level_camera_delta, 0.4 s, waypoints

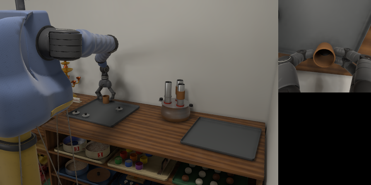R -283 784 2128, 0 100 1, -94 0 34, 52, tips 0 -40 165, 15 34 161, -15 34 161. Base. Camera 823, 0 32 95, 100 1 0

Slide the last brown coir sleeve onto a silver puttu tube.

R500500500500500500482t500513494i500491496m500490496 B500500500
